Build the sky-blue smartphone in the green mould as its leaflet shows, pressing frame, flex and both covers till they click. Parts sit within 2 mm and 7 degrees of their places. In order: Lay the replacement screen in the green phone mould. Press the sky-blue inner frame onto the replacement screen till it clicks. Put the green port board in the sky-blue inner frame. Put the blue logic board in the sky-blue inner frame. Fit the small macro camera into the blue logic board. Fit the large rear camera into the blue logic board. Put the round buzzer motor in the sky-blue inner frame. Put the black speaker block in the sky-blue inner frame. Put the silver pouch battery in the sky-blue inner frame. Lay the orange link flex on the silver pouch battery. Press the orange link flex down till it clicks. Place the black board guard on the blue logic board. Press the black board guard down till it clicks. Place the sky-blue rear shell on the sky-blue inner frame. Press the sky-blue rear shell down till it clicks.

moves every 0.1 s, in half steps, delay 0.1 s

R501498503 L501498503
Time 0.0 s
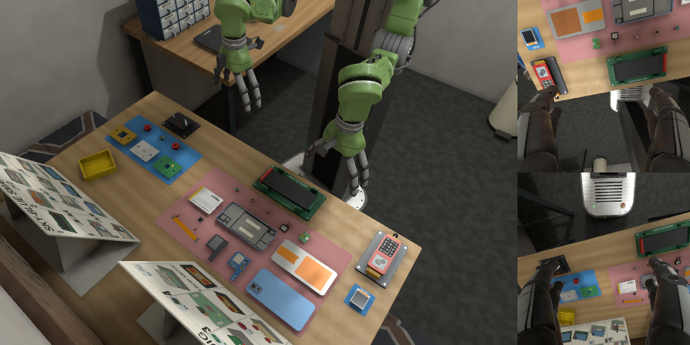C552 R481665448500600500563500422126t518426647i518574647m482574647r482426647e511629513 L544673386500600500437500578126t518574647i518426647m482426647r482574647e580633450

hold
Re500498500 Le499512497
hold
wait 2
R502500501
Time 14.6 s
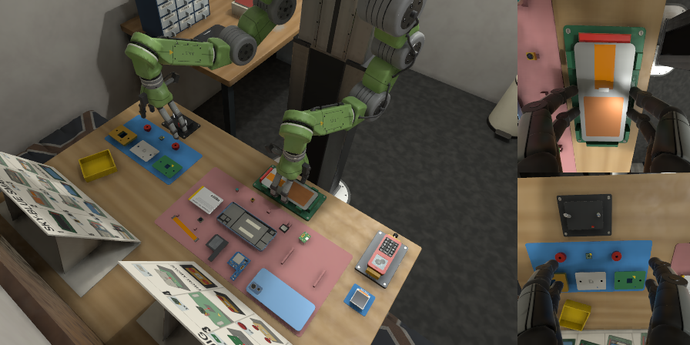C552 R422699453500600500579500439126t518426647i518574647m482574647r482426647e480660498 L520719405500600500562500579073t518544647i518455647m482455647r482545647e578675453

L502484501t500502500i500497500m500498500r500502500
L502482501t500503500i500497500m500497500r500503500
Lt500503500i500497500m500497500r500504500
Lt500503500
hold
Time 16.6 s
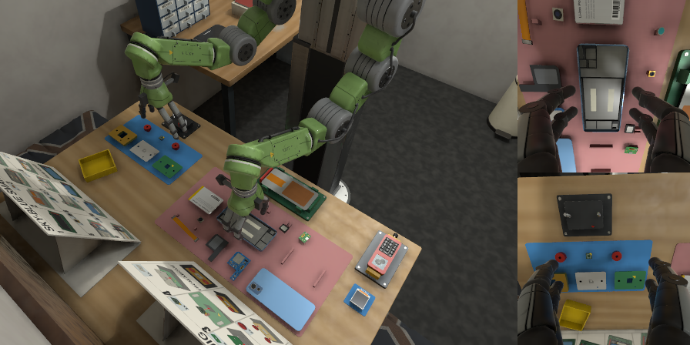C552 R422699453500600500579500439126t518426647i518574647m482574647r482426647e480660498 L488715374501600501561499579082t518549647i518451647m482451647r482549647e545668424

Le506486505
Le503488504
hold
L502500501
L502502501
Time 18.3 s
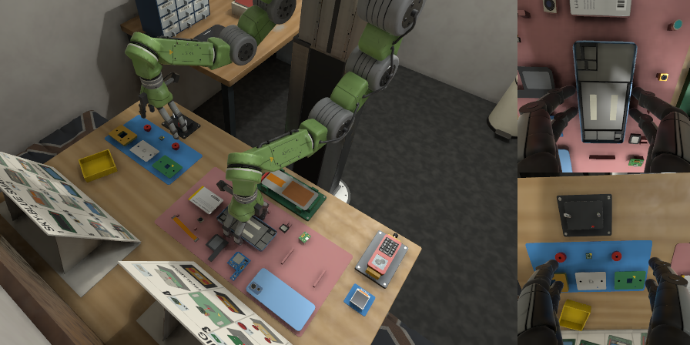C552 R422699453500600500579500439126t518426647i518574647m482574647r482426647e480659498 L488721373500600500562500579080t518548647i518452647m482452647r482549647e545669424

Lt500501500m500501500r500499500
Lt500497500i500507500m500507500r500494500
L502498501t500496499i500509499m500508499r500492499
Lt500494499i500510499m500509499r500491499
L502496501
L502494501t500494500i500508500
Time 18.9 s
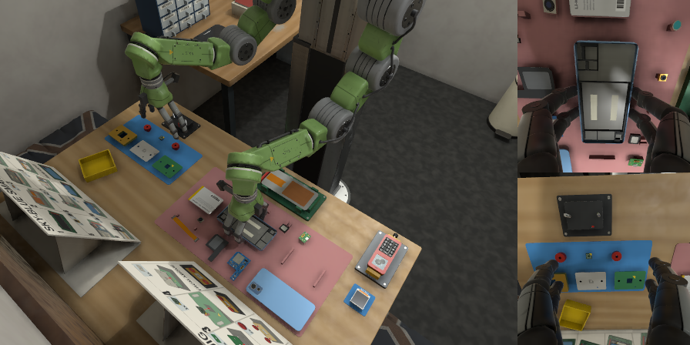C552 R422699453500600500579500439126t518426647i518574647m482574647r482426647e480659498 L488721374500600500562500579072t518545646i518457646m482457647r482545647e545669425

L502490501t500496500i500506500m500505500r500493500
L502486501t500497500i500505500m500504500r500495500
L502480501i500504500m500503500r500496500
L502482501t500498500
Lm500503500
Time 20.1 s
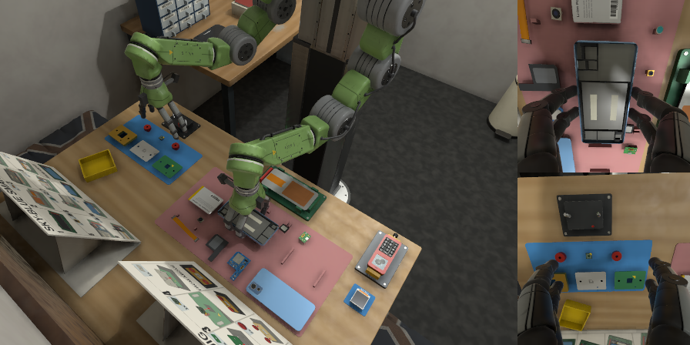C552 R422699453500600500579500439126t518426647i518574647m482574647r482426647e480659498 L490714375500600500562500579073t518545646i518456647m482456647r482545647e547667426

L574488572
L581494577
L583500578
L581502577
L573508571503498499500
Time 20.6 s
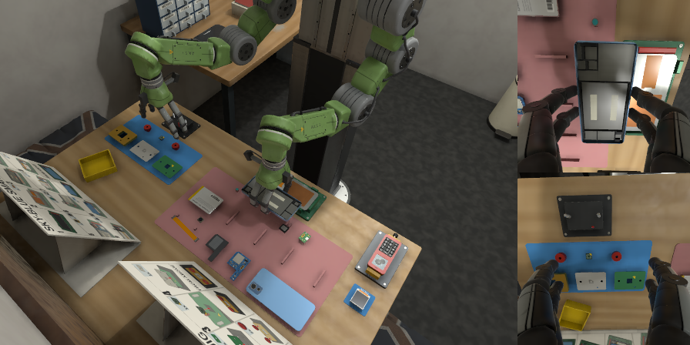C552 R422699453500600500579500439126t518426647i518574647m482574647r482426647e480659498 L506710390500600499562501579073t518545646i518456647m482456647r482545647e564668441

L561514559e561506553
L540524538
L520530518
L506522505500500500500
L503510504500500500500
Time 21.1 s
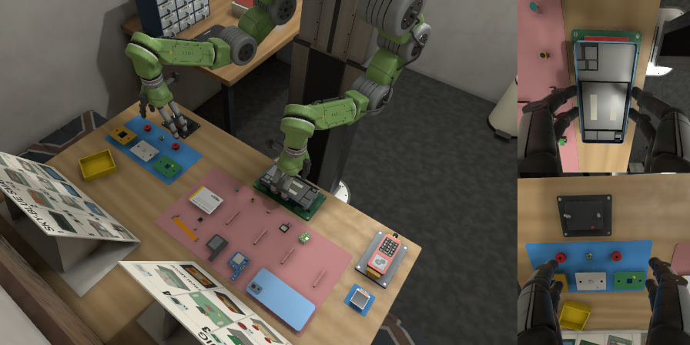C552 R422699453500600500579500439126t518426647i518574647m482574647r482426647e480660498 L520715405500600500561500579073t518545646i518456647m482456647r482545647e578670453

L502500501
hold
hold
L501504503
L502508501
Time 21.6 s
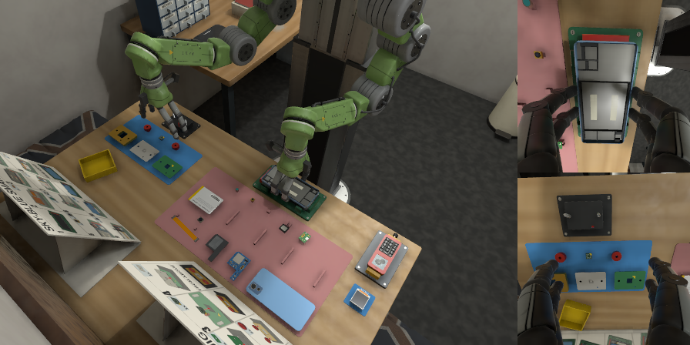C552 R422699453500600500579500439126t518426647i518574647m482574647r482426647e480660498 L520716405500600500561500579073t518545646i518456647m482456647r482545647e578670453

L502510501
L502506501
L501506503
L501508503
hold
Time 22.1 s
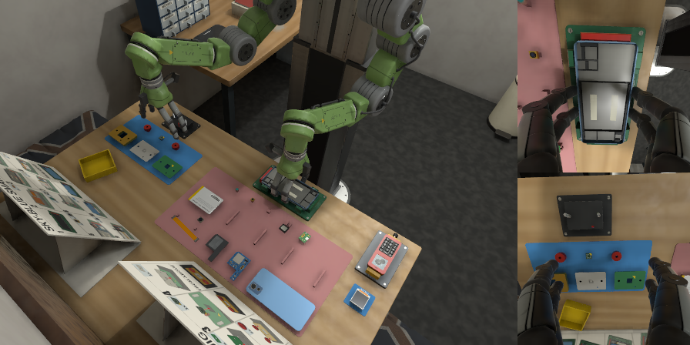C552 R422699453500600500579500439126t518426647i518574647m482574647r482426647e480660498 L520718405500600500561500579073t518545646i518456647m482456647r482545647e578671453

hold
L502500501
L502498501
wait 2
L502496501t500499500i500502500m500502500r500498500
Lt500501500i500500501m500500501r500500501
L502492501i500499500m500499500r500501500
L501486503t500502500i500498500m500498500r500502500
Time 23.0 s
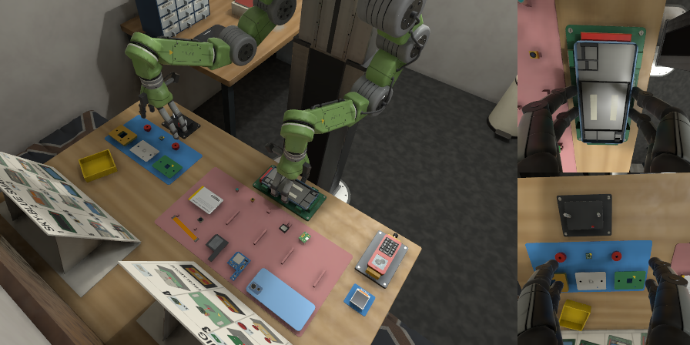C552 R422699453500600500579500439126t518426647i518574647m482574647r482426647e480660498 L520718405500600500561500579074t518546646i518456647m482455647r482545647e578671453

L501482503t500502500i500498499m500498499r500502499
L502482501t500503500i500497500m500497500r500503500
L502490501t500503500i500497500m500497500
Li500497500r500502500
Lt500501500
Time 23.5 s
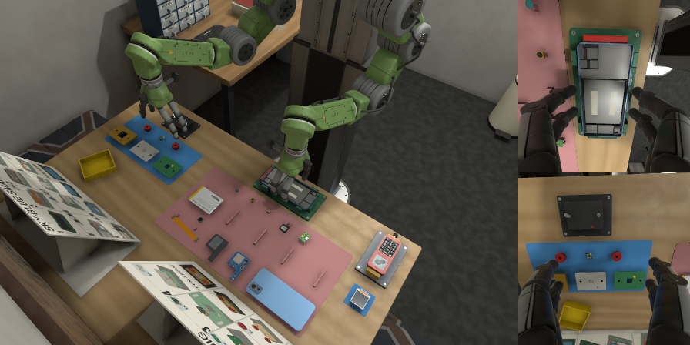C552 R422699453500600500579500439126t518426647i518574647m482574647r482426647e480660498 L520715405500600500561500579081t518549646i518452647m482452647r482548647e578670453

hold
L501496498t500495500i500503500m500502500r500498500
L504482482500502500500t500490495i500508496m500508496r500492496
L508470460500504500500t500488491i500512491m500511491r500488491
L512474431500506500500t500491490i500513486m500512487r500487487
L514488407500508500500t500489488i500512487m500511487r500488487
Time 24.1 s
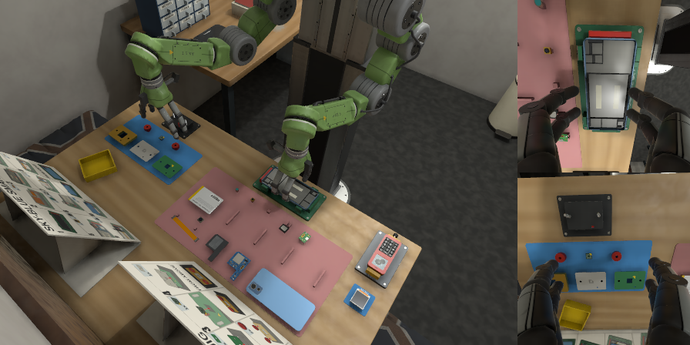C552 R422699453500600500579500439126t518426647i518574647m482574647r482426647e480660498 L521712401500600500562500578065t518540642i518459643m482459643r482541643e576669452

L516500395498510499500t500491492i500511492m500511492r500489492
L516508395498510499500i500509497m500510496r500490496
L515520406498508499500i500504499m500502499r500497499
L513530420498508499500t500497500i500503500m500504500r500496500
L509538447t500499502i500501500m500501500r500499500
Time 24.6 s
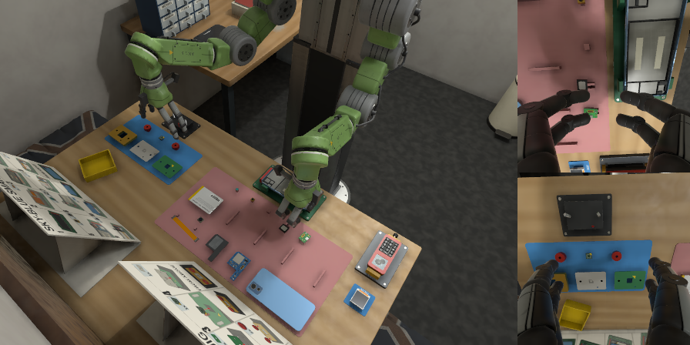C552 R422699453500600500579500439126t518426647i518574647m482574647r482426647e480660498 L524713376500600501568499573038t518528631i518475631m482474631r482525631e565670438

L506540472t500499501i500508498m500509498r500492498
L502526492t500498500i500501500m500502500r500499500
L502510501t500496498i500504499m500504499r500496499
Lt500497499i500497501m500497501r500503501
hold
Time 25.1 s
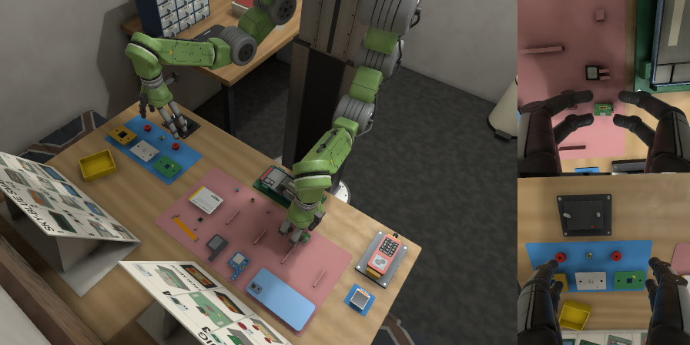C552 R422699453500600500579500439126t518426647i518574647m482574647r482426647e480660498 L526720368500600501570499572031t518525631i518479630m482479630r482521630e563673434

L500500500
L500508500500502500500m500499500
L502514501
L501516503
L501514503
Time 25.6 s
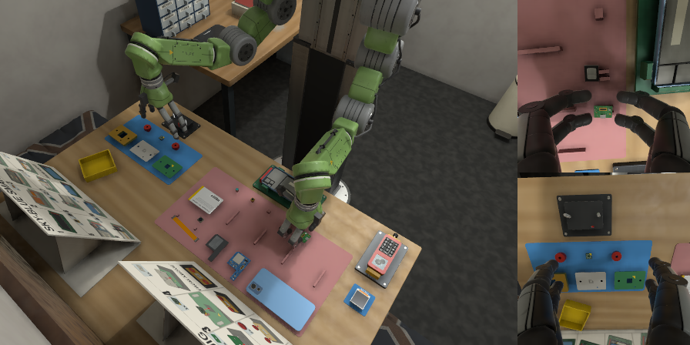C552 R422699453500600500579500439126t518426647i518574647m482574647r482426647e480660498 L526722368500600500570500571031t518524631i518477631m482476631r482524631e563673434

Le501512503
L502502501
hold
hold
Lt500497500i500503500m500503500r500497500
L501500503t500494500i500505500m500505500r500495500
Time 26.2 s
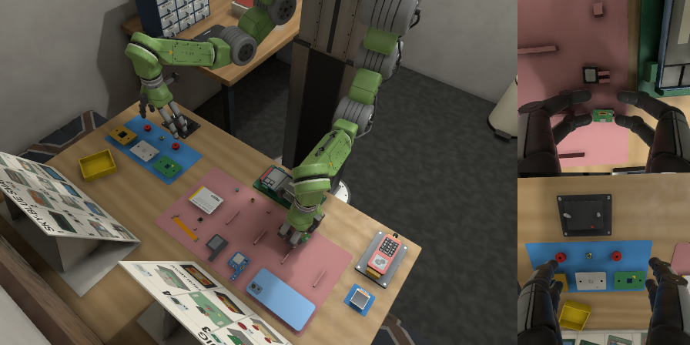C552 R422699453500600500579500439126t518426647i518574647m482574647r482426647e480660498 L526723368500600500570500571031t518524631i518476631m482477631r482524631e563674434

Lt500495500m500505500r500495500
Lt500497500i500504500m500504500r500495500
L500500500t500502500i500501500m500501500r500499500
Lt500502499i500501499m500502498r500498499
hold
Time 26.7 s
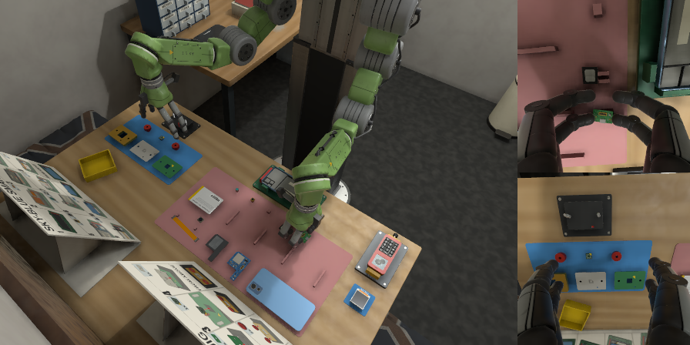C552 R422699453500600500579500439126t518426647i518574647m482574647r482426647e480660498 L526724368500600500570500571021t518518631i518482631m482480631r482520631e563674434

hold
L502500501m500502499
hold
hold
hold
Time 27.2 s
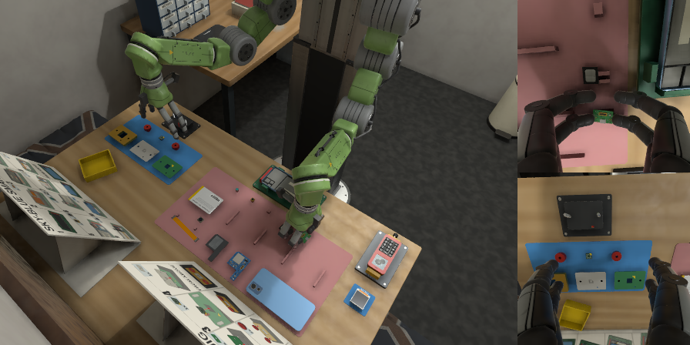C552 R422699453500600500579500439126t518426647i518574647m482574647r482426647e480660498 L526724368500600500570500571022t518520630i518482630m482480630r482520630e563674434

hold
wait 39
L502498501
L502494501
L502492501
L501488503
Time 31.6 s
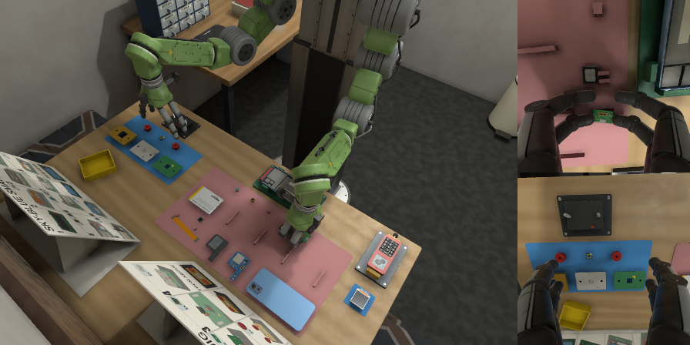C552 R422699453500600500579500439126t518426647i518574647m482574647r482426647e480660498 L526724368500600500570500571022t518520630i518482630m482480630r482520630e563674434

L501486503
L500488500
hold
hold
L501500503
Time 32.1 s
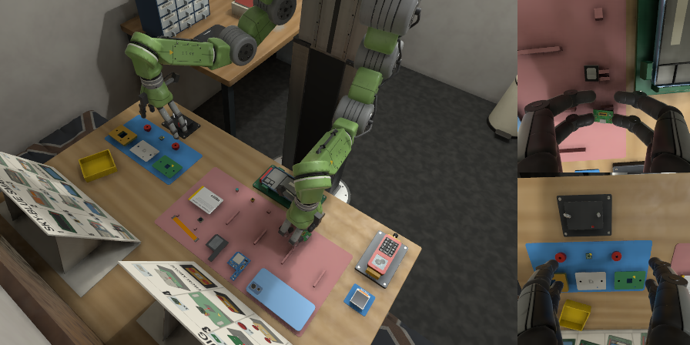C552 R422699453500600500579500439126t518426647i518574647m482574647r482426647e480660498 L526721368500600500570500571022t518520630i518482630m482480630r482520630e563674434

L503496504
L504484511
L505470522500498500500
L508468548500494500500e517496534
L513476572500492500500e528500553
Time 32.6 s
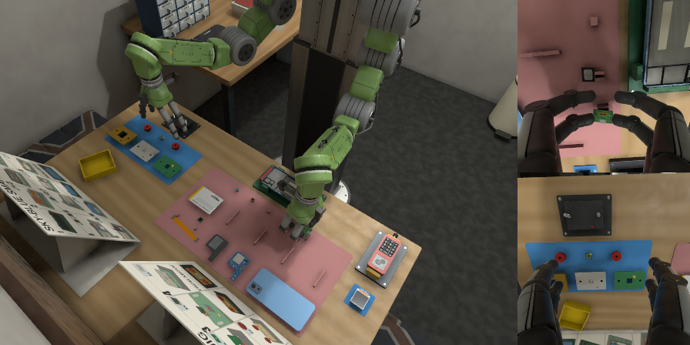C552 R422699453500600500579500439126t518426647i518574647m482574647r482426647e480660498 L526717371500600500569500572022t518520630i518482630m482480630r482520630e564673435

L518486590500490500500
L518494594500490500500
L517500587502490501500
L515506576502492501500
L511514552503494499500
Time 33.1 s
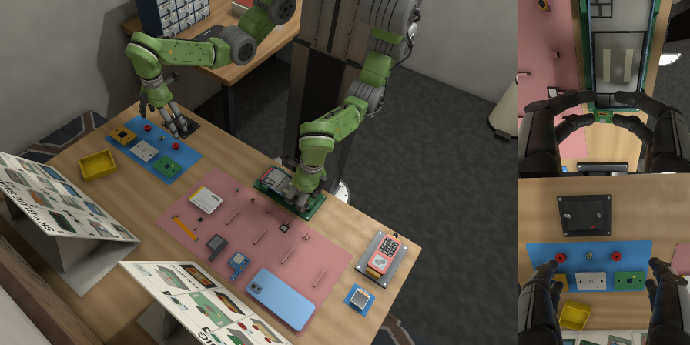C552 R422699453500600500579500439126t518426647i518574647m482574647r482426647e480660498 L530715393500600499563501578022t518520630i518482630m482480630r482520630e574672452

L505520531
L503514512502498501500
L502506505
hold
hold
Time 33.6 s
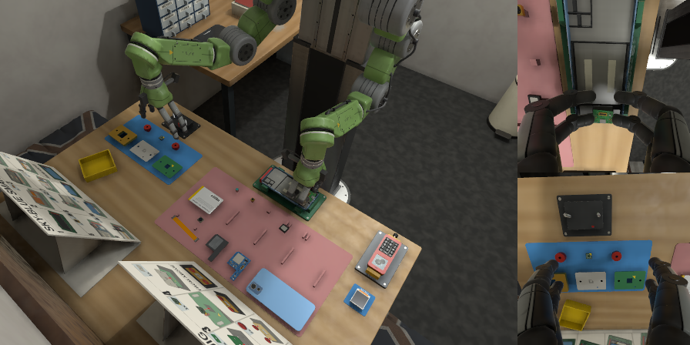C552 R422699453500600500579500439126t518426647i518574647m482574647r482426647e480660498 L531718398500600500561500579022t518520630i518482630m482480630r482520630e579672457

hold
L502504501
L502508501
L500510500
L502508501
hold
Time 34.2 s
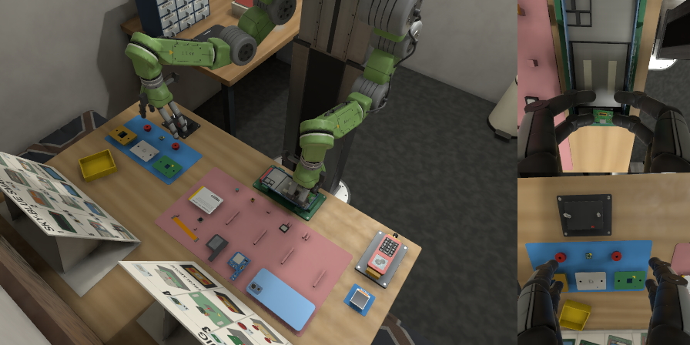C552 R422699453500600500579500439126t518426647i518574647m482574647r482426647e480660498 L531720398500600500561500579022t518520630i518482630m482480630r482520630e579672457

hold
hold
Lr500499499
Lt500501501i500498501m500501500r500501500
Lt500502501i500496501m500499500r500502500
Lm500498500
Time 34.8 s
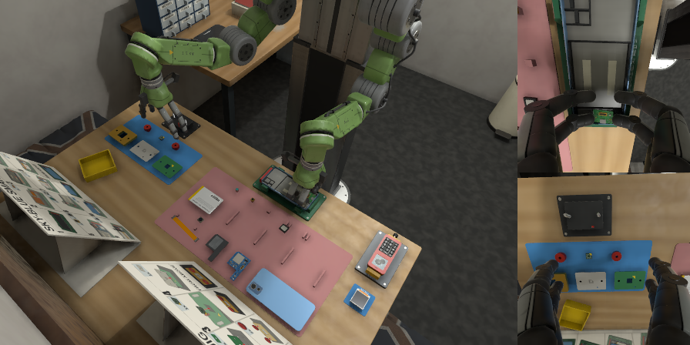C552 R422699453500600500579500439126t518426647i518574647m482574647r482426647e480660498 L531720398500600500561500579023t518521630i518481630m482480630r482520630e579672457

L499494502
L500486500
L502484501
hold
hold
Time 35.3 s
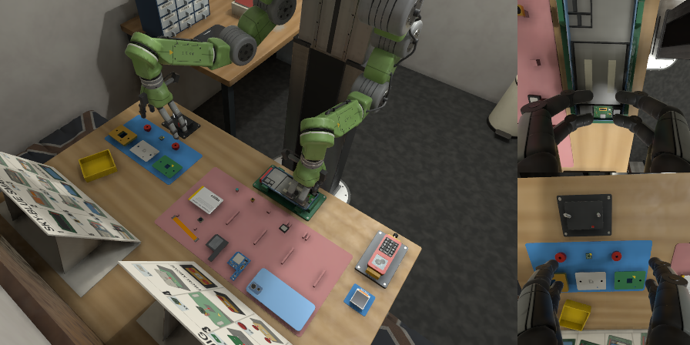C552 R422699453500600500579500439126t518426647i518574647m482574647r482426647e480660498 L531718398500600500561500579028t518522631i518479630m482478630r482522630e579672457

hold
L485488484500514500500t500505500i500495500m500495500r500505500
L468478465500530500500t500510501i500489500m500490500r500510500
L449480443498548499500i500490500r500510500
L439490432500560500500
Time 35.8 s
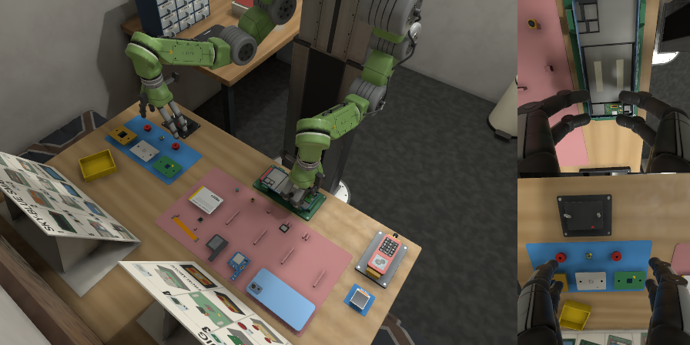C552 R422698453500600500579500439126t518426647i518574647m482574647r482426647e480660498 L528716395500600500569500573036t518527631i518474631m482474631r482525630e575671453

L433496427500566500500t500502500
L432498424500566500500
L432498424499566502500t500500499
L432498424499566502500
L431498426499568502500
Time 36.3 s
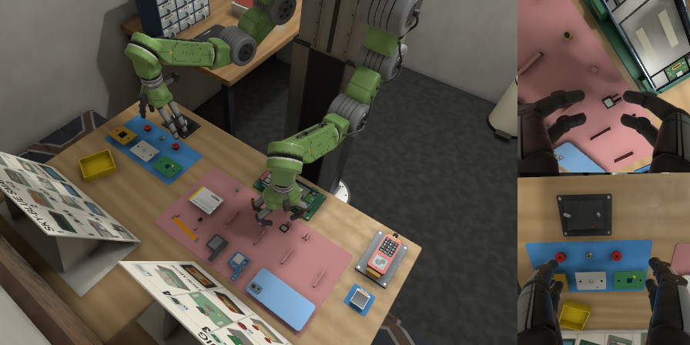C552 R422699453500600500579500439126t518426647i518574647m482574647r482426647e480660498 L509715374501600501598499519048t518532631i518468631m482468631r482532630e559672433

L431498426497568501500
L430498423496566503500
L432498424498566504500
L436502428498562504500
L444510436497556501500
